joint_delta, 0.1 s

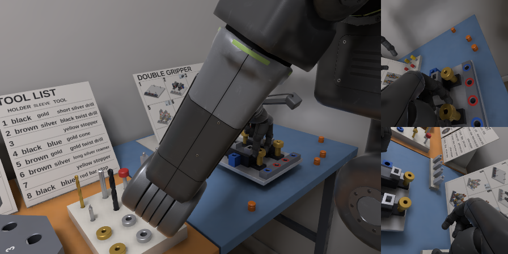R joints 50 27 -41 73 75 -78 -49, 535 -136 152, 0 0 -100, 25 97 0, 21, tips 15 22 124, 15 73 125, 6 44 74, -10 40 66, -22 39 60. L joints 22 24 -52 120 31 -74 4, 324 -8 97, 1 -1 -100, -53 85 -1, 8, tips 6 -30 124, 24 -62 126, 7 -45 70, -10 -42 62, -21 -40 56. Torso joints 396. Base. Camera -187 456 425, 84 -42 -36, -46 -88 -4

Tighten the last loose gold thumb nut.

R500500500499500500500499t500500500i500500500m500500500r500500500l500500500 L501500500498500502498492t505477495i497519493m500500499l500500500 B500500500
